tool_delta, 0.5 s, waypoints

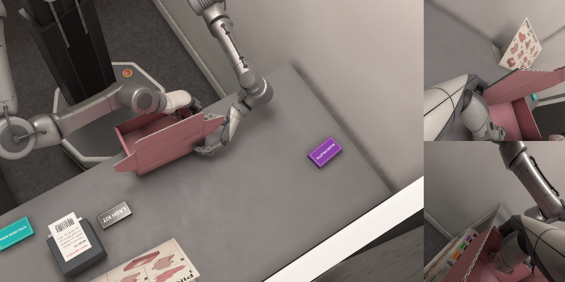R -22 1280 632, 24 96 -15, 83 -12 54, 15, tips 17 40 131, 24 71 135, 7 71 135, -11 71 131. L 11 1241 551, -97 23 -4, -14 -41 90, 64, tips 12 -10 134, 25 -90 135, 7 -91 135, -12 -92 131. Base. Camera 2170, 5 92 39, 100 -5 0

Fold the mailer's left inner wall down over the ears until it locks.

R501500502500500500485t501511496i500491498m500495498r500498500 L502500497498499500501t500500500i500500500m500500500r501502500 B500500500
